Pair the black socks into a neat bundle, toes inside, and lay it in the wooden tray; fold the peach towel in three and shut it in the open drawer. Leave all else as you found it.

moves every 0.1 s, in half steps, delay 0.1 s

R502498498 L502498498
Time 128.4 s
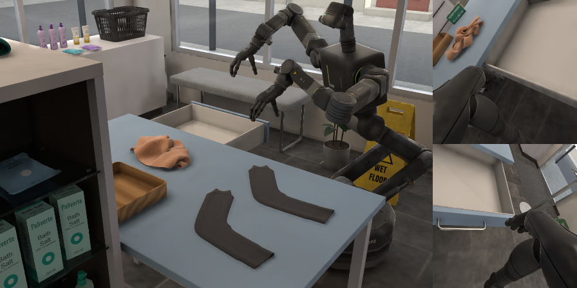C524 R537659812500600500405500469096t515488623i521606624m504606625r487607622l472604602e603599886 L553676712500600500595500531096t515512623i521394624m504394625r487393622l472396602e616646653

R502492498 L502492498
R504478500500500502500e504480498 L504478500500500502500e503504508
R506462501e508458497 L504462500e506500515
R506448501e511440495 L504450500e512488517
R506444501e509436491 L504444498e510478519
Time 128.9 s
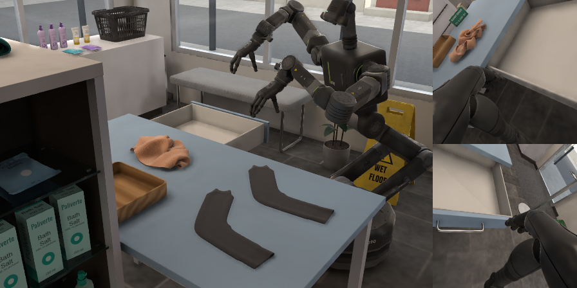C524 R537653812499600500405499469096t515488623i521606624m504606625r487607622l472604602e604595886 L553671712499600500595501531096t515512623i521394624m504394625r487393622l472396602e616646654

R502442498e509436491 L502442500e510474519
R500448498e505440492 L502450498e510472517
R502456498e505444494 L502458498e513470513
R502458500500500502500e505446494 L502460500e513468511
R502458500e505448494 L502458500500500502500e513468513
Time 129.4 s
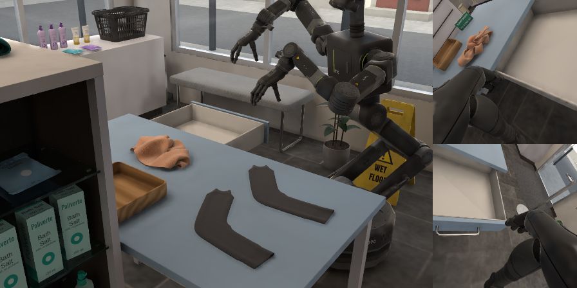C524 R537640812500600500405500469096t515488623i521606624m504606625r487607622l472604602e606579884 L553658712500600500595500531096t515512623i521394624m504394625r487393622l472396602e619639659

R502458498e503448494 L500456498e513468513
R502454498500500500500e503446492 L500456498e511468513
R500456498e501448492 L502460498e509470513
R500458498e501450494 L502460500e508472515
R500458498e501450494 L502456498500500500500e508472517
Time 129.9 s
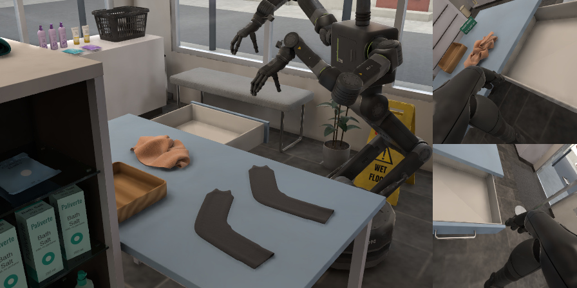C524 R537630812499600500405499469096t515488623i521606624m504606625r487607622l472604602e607566882 L553648712499600500595501531096t515512623i521394624m504394625r487393622l472396602e622631662

R502458500e501450494 L502458498500500498500e508476517
R502464498500500498500e499452494 L502466498e508480517
R502476498e495462493 L500478500e508490517
R500490498 L500492498e505506513
L502500498e501510508
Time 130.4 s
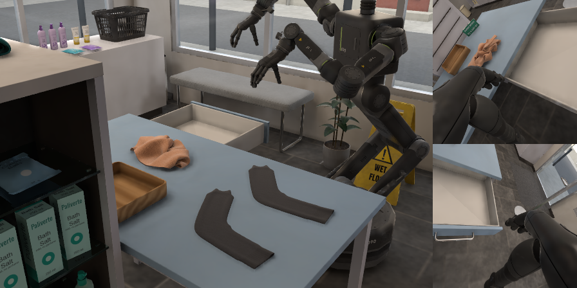C524 R537622812500600500405500469096t515488623i521606624m504606625r487607622l472604602e607554881 L553640712500600500595500531096t515512623i521394624m504394625r487393622l472396602e624625666

hold
hold
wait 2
R504496500
R503496506500502500500
R503494514500504500500
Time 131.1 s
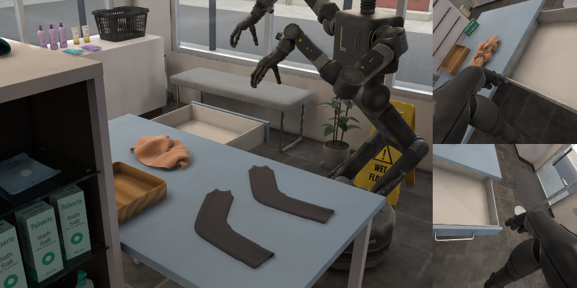C524 R537622812500600500405500469096t515488623i521606624m504606625r487607622l472604602e606553881 L553640712500600500595500531096t515512623i521394624m504394625r487393622l472396602e624627667

R501492524500506502500
R502492534500508502500
R506492543498510500500e526512525
R507494549496512500500e529516529
R508494555496514500500e533524534
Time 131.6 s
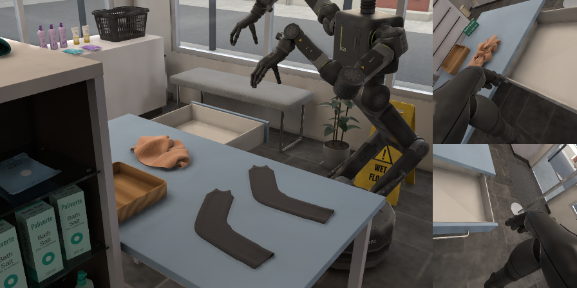C524 R536621819500600499403500475096t515488623i521606624m504606625r487607622l472604602e610556885 L553640712500600500595500531096t515512623i521394624m504394625r487393622l472396602e624627667

R512498558496514498500e534532538
R516504556494514495500e534538538
R519510552492512495500
R521516546491512493500
R522520537491510493500
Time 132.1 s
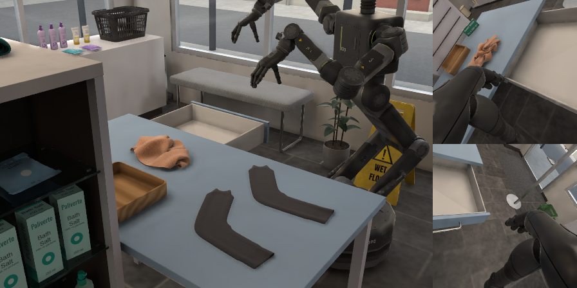C524 R539622834502600493401501486096t515488623i521606624m504606625r487607622l472604602e619565895 L553640712500600500595500531096t515512623i521394624m504394625r487393622l472396602e624627667

R524526525489506491500e519564530
R525530511489502489500e511576529
R524534497487498489500e502580522
R522534482489494489500e492578515
R522534466489488489500e481582508
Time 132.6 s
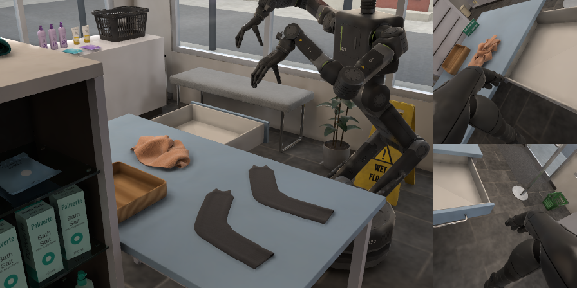C524 R545630839510598482401508490096t515488623i521606624m504606625r487607622l472604602e623582903 L553640712500600500595500531096t515512623i521394624m504394625r487393622l472396602e625627667

R521532452489484489500e468578499
R520526440491480491500
R521522430495476491500e451566485
R522514424497474494500e444556476
R521506420500470496500e441542472
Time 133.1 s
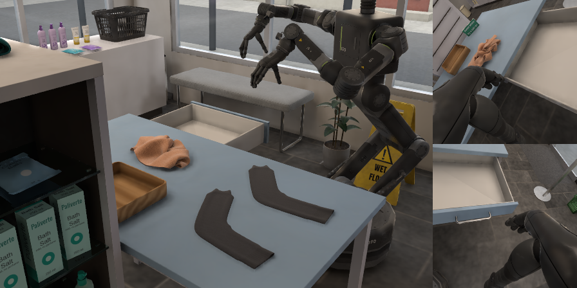C524 R550638827522595477405516475096t515488623i521606624m504606625r487607622l472604602e615601902 L553640712500600500595500531096t515512623i521394624m504394625r487393622l472396602e625627667

R523502420502468496500e437534465
R524494422506468499500e436520461
R526494428510468501500e438508461
R523488434512470503500e440498459
R524488440512470505500e446492460
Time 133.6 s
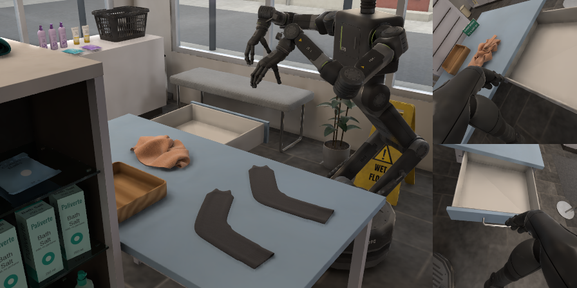C524 R556638808529595488415519451096t515488623i521606624m504606625r487607622l472604602e599608893 L553640712500600500595500531096t515512623i521394624m504394625r487393622l472396602e625627667

R524486446513472507500e448486456
R523486454515474508500e454482461
R520484462515478508500e458476459
R517488470513480507500e467476466
R515490475514484505500e473476473
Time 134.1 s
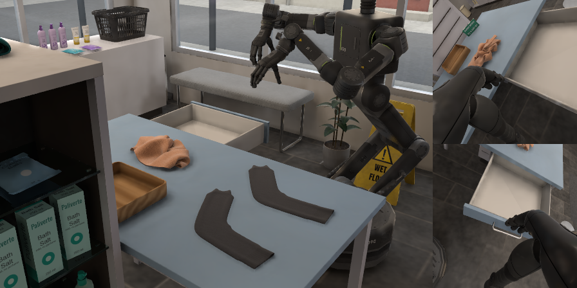C524 R562636796524597506428522434096t515488623i521606624m504606625r487607622l472604602e587605882 L553640712500600500595500531096t515512623i521394624m504394625r487393622l472396602e624627667

R512490481512486505500e477480473
R510490485510490505500e482480478
R507492491508492505500
R507494495
R504496496502498502500
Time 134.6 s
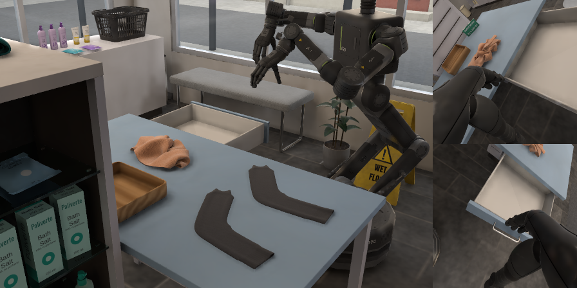C524 R564634792519597517434526429096t515488623i521606624m504606625r487607622l472604602e581600876 L553640712500600500595500531096t515512623i521394624m504394625r487393622l472396602e624626667

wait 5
R504496498
hold
R504496498
hold
hold
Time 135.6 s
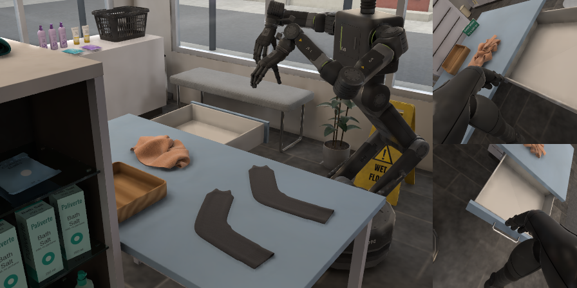C524 R564633791517597519435526428096t515488623i521606624m504606625r487607622l472604602e581599876 L553640712500600500595500531096t515512623i521394624m504394625r487393622l472396602e625627667

Rt500503501i500497501m500497500r500497500l500498501 L513496495500504498500t500497501i500503501m500503500r500503500l500502501
Rt500508501i500492501m500491500r500491500l500494503 L525494489501510494500t500492501i500508501m500509500r500509500l500506503
Rt500512501i500489501m500488500r500488500l500492504 L547490477501518490500t500488501i500511501m500512500r500512500l500508504
Rt500512500i500488500m500488500r500488500 L564486469501524488500t500488500i500512500m500512500r500512500
Rt500511500i500489500m500488500r500488500l501495502 L574484462501530486500t500489500i500511500m500512500r500512500l500505502
Rt500512500i500489500m500488500r500488500l501493503 L579484460500532484500t500488500i500511500m500512500r500512500l501507503e554478447
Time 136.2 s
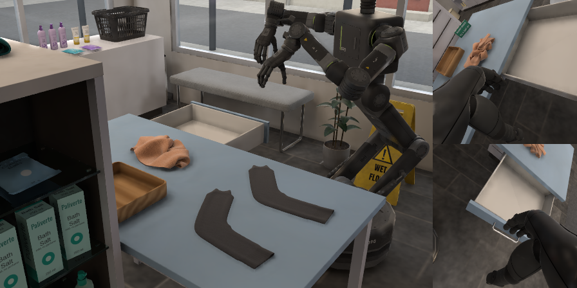C524 R564633791517597519435526428079t515500624i521593626m504594625r488594622l472597606e581599876 L561638708506600500598494520079t515500624i521407626m504406625r488406622l472403606e630626662

Rt500514500i500489500m500488500r500488500l500488503 L583484458500534482500t500486500i500511500m500512500r500512500l501511503e560464442
R502498500502498500500t500512500i500489500m500488500r500488500l500485502 L583482460502534482500t500488500i500511500m500512500r500512500l500515502e562468448
Rt500503500i500499500m500499500r500495500l500490500 L578484464502532482500t500497500i500501500m500501500r500505500l500510500e556478462
Rt501512498i500494499m500497499r500496500l500494499 L570484467502528484500t501488498i500506499m500503499r500504500l500507499
Rt500501500i500496500m500497500l500499500 L553488475501522488500t500499500i500504500m500503500l500499500
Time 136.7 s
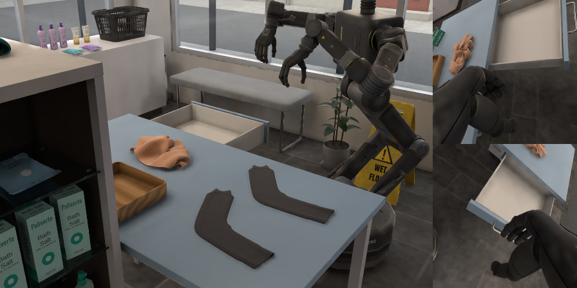C524 R564633791517597520436526428046t515516624i521578626m504577625r488577622l473581610e581599875 L580635700518598497598482494046t515484624i521422626m504423625r488423622l473419610e645620649

Rt500501500i500498500m500499500l500498500 L536492484501514492500t500499500i500502500m500501500l500502500e528484483
Rt500509499i500494500m500496500 L519496492501508494500t500491499i500506500m500504500e515486490
Rt500499500i500499500m500498500 Lt499500500i500501500m500501500l500502500
Rt500505500i500496500 L502498500t500495500i500504500m500503500
Rt500494501i500502500 Lt500506501i500498500m500500501
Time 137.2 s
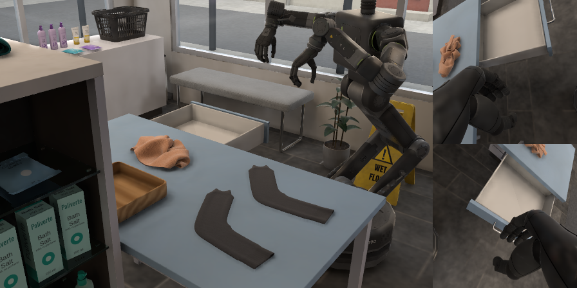C524 R564633791517596520436526428033t515525624i521572625m504574625r488575622l473577609e581599875 L590633695526597495594474479033t515475624i521428625m504426625r488425622l473423609e652617646

Lm500500501
Lm500499500
hold
L502496500
hold
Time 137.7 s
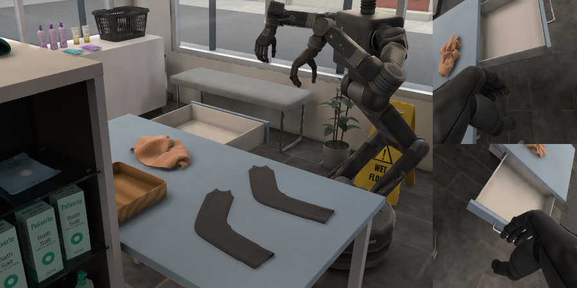C524 R564633791517596520436526428040t515519625i521574625m504574625r488575622l473577609e581599875 L590633695526596495594474480040t515481625i521426625m504425625r488425622l472423609e652617646

hold
hold
B503502504
B510507515
B521514531
L497502492500500500500 B532521547
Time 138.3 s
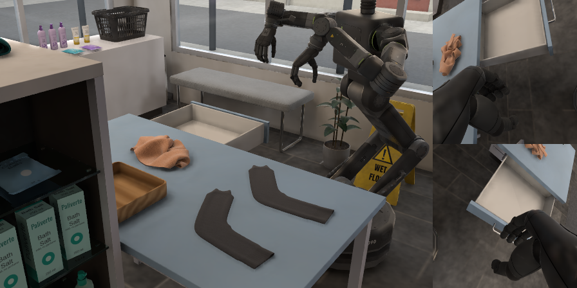C524 R564633790517597520436526428040t515519625i521574625m504574625r488575622l473577609e578599872 L591633694526597495595474480040t515481625i521426625m504425625r488425622l472423609e653617644

B541527559
B546532568
B548534571
B547533571
B544530566
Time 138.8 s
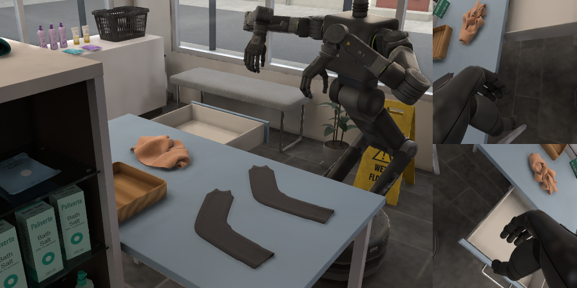C524 R548634744512596523454526415040t515519625i521574625m504574625r488575622l473577609e545599830 L595633656526596501596474502040t515481625i521426625m504425625r488425622l472423609e667617622

L505496507 B538526557
B529520544
B519513528
B509505511
B507501503
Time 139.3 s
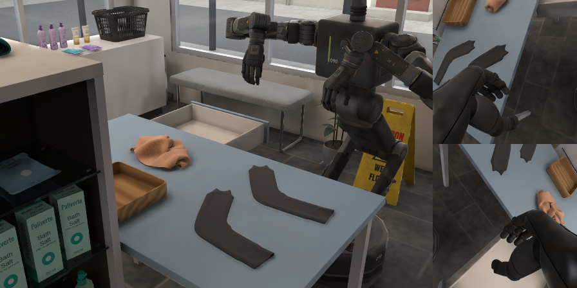C524 R543634706508596526470527409040t515519625i521574625m504574625r488575622l473577609e524599789 L606634627526596506595474519040t515481625i521426625m504425625r488425622l472423609e683617607

B513500503
B525501507
B536502511
B545503514
B551503516
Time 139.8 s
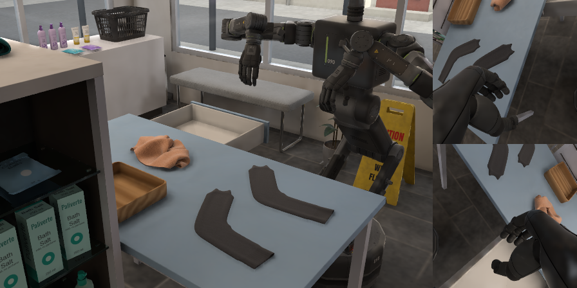C524 R540633699507597525472526408040t515519625i521574625m504574625r488575622l473577609e516599779 L604632623525597505594474521040t515481625i521426625m504425625r488425622l472423609e678617601

R502498500 B557503517
B561504519
B563504519
B563504519
B562504519
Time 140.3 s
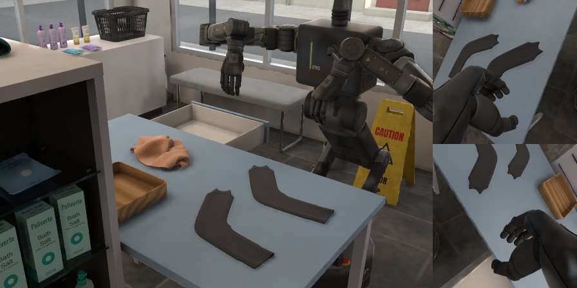C524 R519633667505597526478526406040t515519625i521574625m504574625r488575622l473577609e493599749 L589633595525597508592474528040t515481625i521426625m504425625r488425622l472423609e666617582

B560504519
B554504517
B548503515
B541502512
B532502509
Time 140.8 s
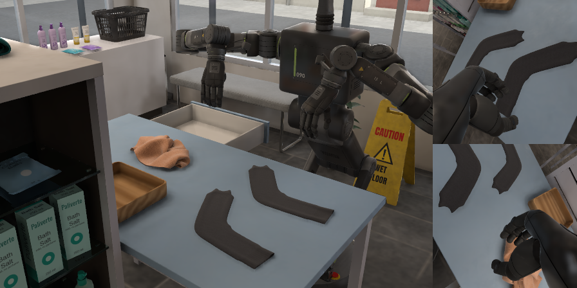C524 R503634637504596526484526405040t515519625i521574625m504574625r488575622l473577609e472599717 L577633570525596509590474534040t515481625i521426625m504425625r488425622l472423609e655617561

B522501507
B511501504
hold
hold
hold
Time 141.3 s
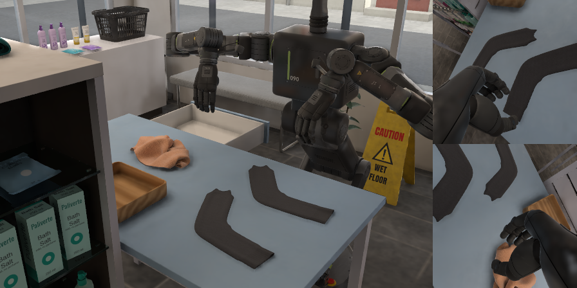C524 R498633627503596526486526405040t515519625i521574625m504574625r488575622l473577609e465599706 L573633561524596510590474535040t515481625i521426625m504425625r488425622l472423609e652617554

hold
hold
hold
hold
hold
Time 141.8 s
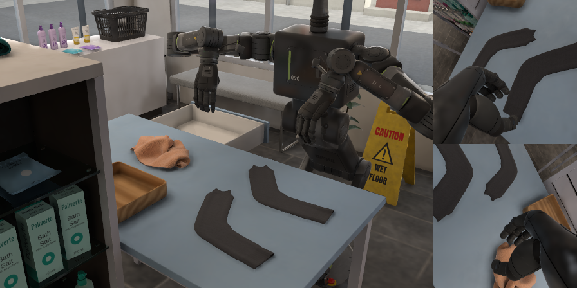C524 R498633627503596526486526405040t515519625i521574625m504574625r488575622l473577609e465599706 L573633561524596510590474535040t515481625i521426625m504425625r488425622l472423609e652617554

R503504492t500497500i500503500m500503500r500503500l500503500 L495504491500498502500t500503500i500497500m500497500r500497500l500497500
R504512478496500500500t500495500i500505500m500505500r500505500l500505500 L484512476498496502500t500505500i500495500m500495500r500495500l500495500
R506526458494502501500m500505500 L469526452498492504500m500496500r500496500l500496500
R508534443492502501500 L459534435495488508500
R509542431492502501500i500501500 L452542423495486510500i500499500
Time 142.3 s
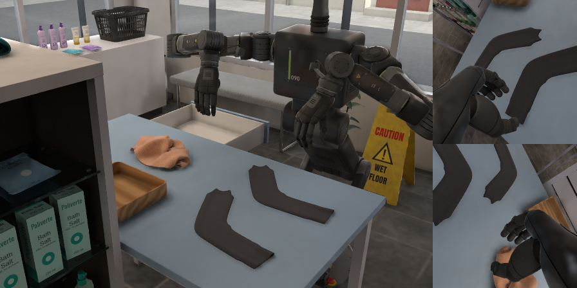C524 R499635624503597525486525404047t515516625i521577625m504578625r488579622l472581609e465601703 L571635558523597510589475537047t515484625i521423625m504422625r488421622l472419609e650619554

R512544427490502503500 L448546418493484509500
R512546425490502503500 L447548416493484509500
R512546427488502503500 L445546416493484509500
R512546427488502503500 L445546416493484509500
R512544427488502503500 L446544418491484509500
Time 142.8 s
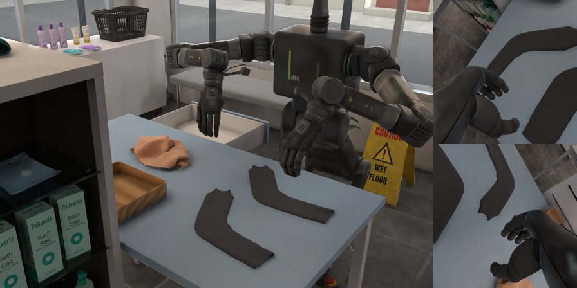C524 R502648604502599517484517403050t515514625i521579625m504579625r488580622l472582609e467608688 L557648535515599508585483551050t515486625i521421625m504421625r488420622l472418609e643624555

R510544425488502503500 L444544418491484509500
R510546427490502501500e518524448 L445546416493484509500
R512546427490502501500 L445546416493484511500
R512544427488504503500 L446544418491484511500
R511544431488504503500 L446542422491484509500
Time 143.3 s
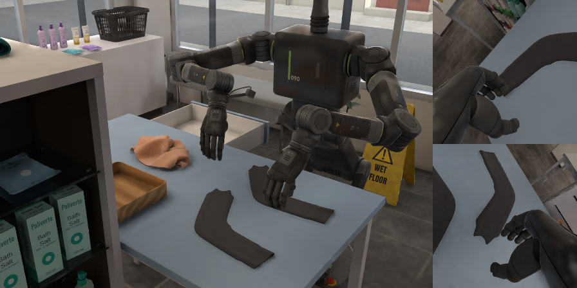C524 R505660584501600508482508402050t515514625i521579625m504579625r488580622l472582609e471614675 L543660513507600505578492562050t515486625i521421625m504421625r488420622l472418609e629628556

R509540437490502503500 L451538428493486509500
R505530452492502501500 L462528446493488507500
R505518468 L476516463495492506500
R503506486496500502500 L488506483
hold
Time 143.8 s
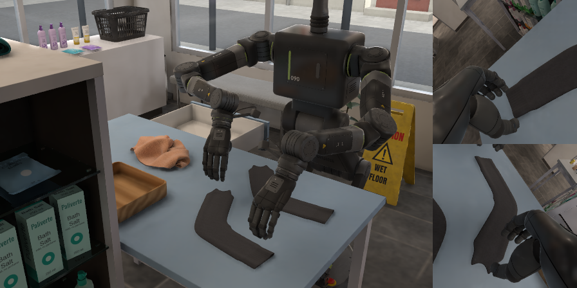C524 R507669569500600501480501402050t515514625i521579625m504579625r488580622l472582609e477621665 L532670497501600501571499571050t515486625i521421625m504421625r488420622l472418609e614627558

R500498502498500500500
R500498502
hold
hold
hold
R498498504 L500496502
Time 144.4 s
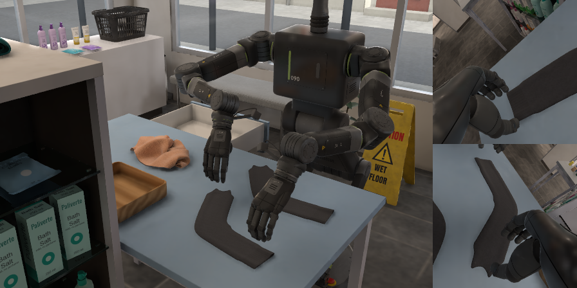C524 R507670569500600500481500402050t515514625i521579625m504579625r488580622l472582609e477621664 L532670496500600500570500571050t515486625i521421625m504421625r488420622l472418609e613627558

hold
hold
L500496504
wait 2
R502510502 L500510502498500500500
R502524502 L496526502
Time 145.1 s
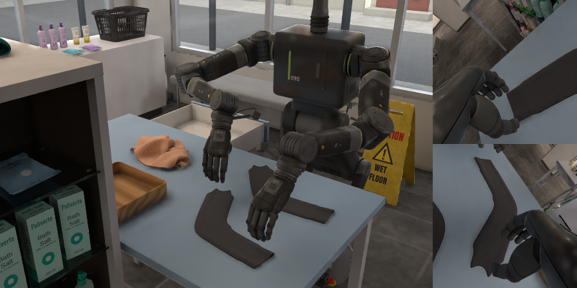C524 R507670569500600500481500402050t515514625i521579625m504579625r488580622l472582609e477621665 L532670496500600500570500571050t515486625i521421625m504421625r488420622l472418609e613627558

R500544502500502500500 L494544501e487508507
R498552502 L494550501e487510509
R500544502 L498542502e489512509
R502528502 L500530504e491510509
R502512502
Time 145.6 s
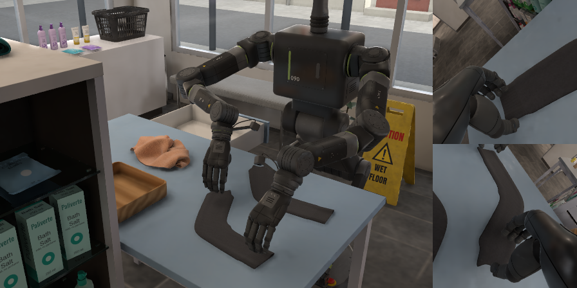C524 R506680569500600500480500402050t515514625i521579625m504579625r488580622l472582609e479626665 L530680496500600500570500571050t515486625i521421625m504421625r488420622l472418609e610630560

L502502502
hold
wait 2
R500500502 L502498502
R500504502 L502504502500502500500
R500508502 L502508502
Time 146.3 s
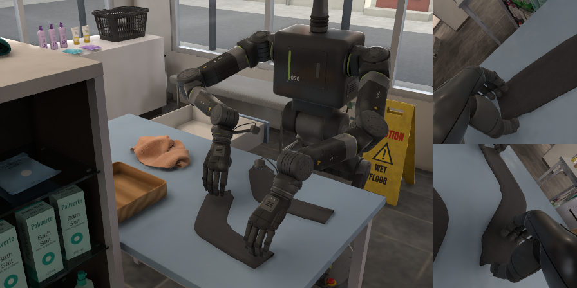C524 R507682569500600500480500402050t515514625i521579625m504579625r488580622l472582609e479627665 L530682496500600500570500571050t515486625i521421625m504421625r488420622l472418609e610630561

R502510500 L500510502
R502510500 L502510502
R500510502 L502510502
R500510502 L502508502
R500510502 L500508502
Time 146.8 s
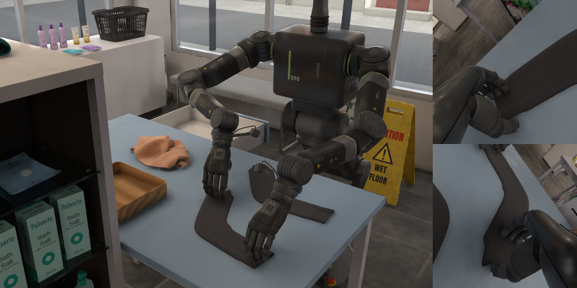C524 R507684569500600500480500402050t515514625i521579625m504579625r488580622l472582609e480629665 L530685496500600500571500570050t515486625i521421625m504421625r488420622l472418609e609631561

R500512502 L502510502
R500498502 L502496502
Ri500501500 Li500499500
L500498502
hold
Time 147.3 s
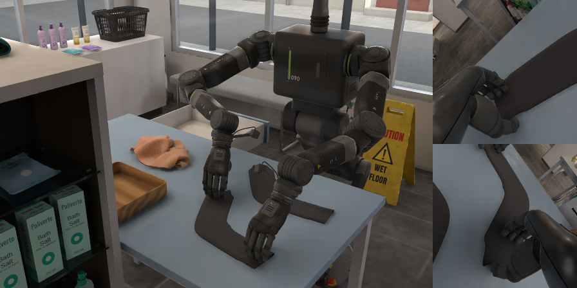C524 R506685568500600500480500402050t515514625i521579625m504579625r488580622l472582609e480629665 L530685495500600499571500570050t515486625i521421625m504421625r488420622l472418609e609631561

R502498504
Rm500501501
hold
R500502502 L502500502
Rt500504500i500497500m500497500r500497500l500496500 L502502502t500496500i500503500m500503500r500503500l500503500
Rt500505500i500495500m500495500r500495500l500495500 Lt500495500i500505500m500505500r500505500l500505500
Rt500505500m500495500r500495500l500495500 Lt500495500m500505500r500505500
